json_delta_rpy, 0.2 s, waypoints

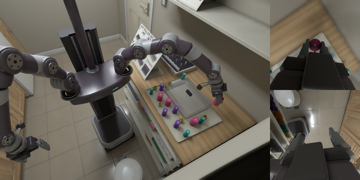R 322 -432 143, 0 0 -100, 0 -100 0, 94. L 571 581 157, 42 33 -85, 62 -78 0, 38. Base. Camera 705 -101 840, -53 31 -79, 51 86 0

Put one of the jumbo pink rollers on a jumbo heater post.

{"right": {"position": {"x": 0.1, "y": 0.0, "z": 0.0}, "rotation": {"roll": 0.1, "pitch": 0.1, "yaw": 0.0}}, "left": {"position": {"x": -47.0, "y": 23.9, "z": 17.0}, "rotation": {"roll": -0.2, "pitch": 0.7, "yaw": 5.0}, "grip": 0.02}}
